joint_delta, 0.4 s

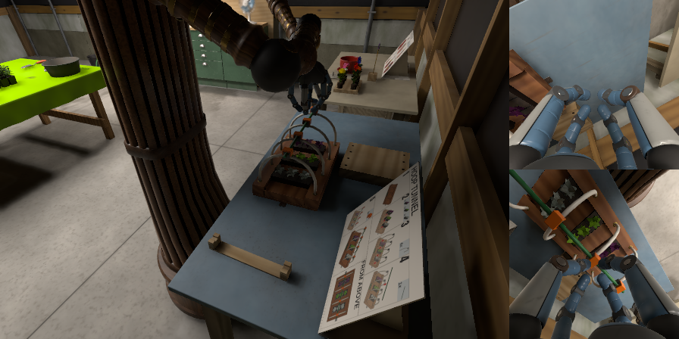R joints 7 58 -96 107 56 -92 4, 438 179 1064, 4 4 -100, -10 99 3, 24, tips 0 -22 179, 24 0 179, 0 22 179, -24 0 179. L joints 95 76 -136 131 19 -67 -7, 432 459 999, 35 21 -91, -38 92 6, 26, tips 0 23 179, 23 0 179, 0 -23 179, -23 0 179. Torso joints 599. Base. Camera 679 -824 1510, -35 73 -58, 91 40 -4

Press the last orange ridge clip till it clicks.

R617499431716377502585521t500489500i508500500m500510500r492500500 L500500501500501500500501t500500500i500500501m500500500r500500500 B500500500
